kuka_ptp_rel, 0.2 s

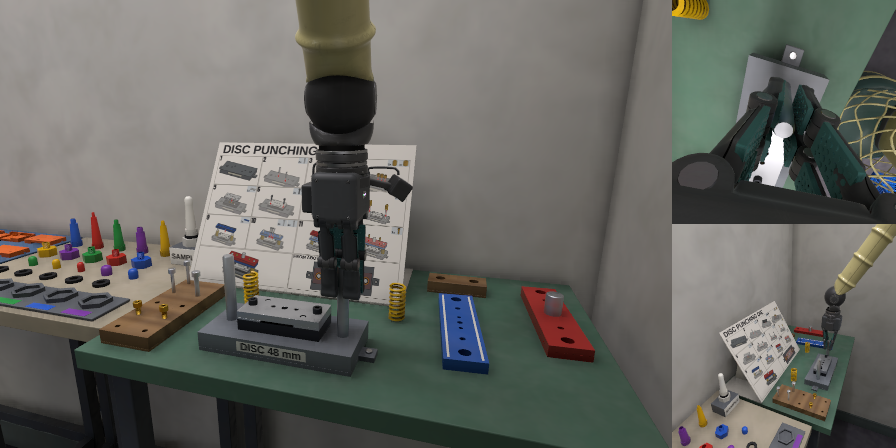R joints 161 14 -15 129 -17 -30 98, 534 -394 906, 0 -1 -100, -98 21 -1, 11. Torso joints 522. Base. Camera 21 -428 1114, 97 8 -24, 8 -100 0

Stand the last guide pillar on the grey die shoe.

PTP_REL {A1 -0.06, A2 0.04, A3 0.03, A4 0.00, A5 0.03, A6 0.02, A7 0.00}
GRIP(22.4)
